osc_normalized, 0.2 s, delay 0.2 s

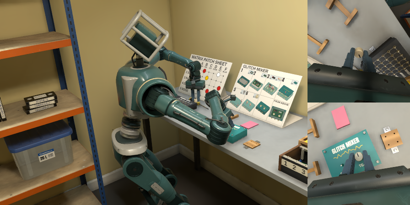R 447 -140 83, 50 12 -86, 20 -98 -2, 23. L 389 204 111, 0 0 -100, -76 65 0, 23. Base. Camera -231 -1509 828, 19 91 -37, 97 -24 -9

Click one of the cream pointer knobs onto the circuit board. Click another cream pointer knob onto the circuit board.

[-0.010, -0.007, -0.037, 0.001, 0.000, -0.043, 1.00, 0.000, 0.000, 0.000, 0.000, 0.000, 0.000, 0.99, 0.000, 0.000, 0.000]
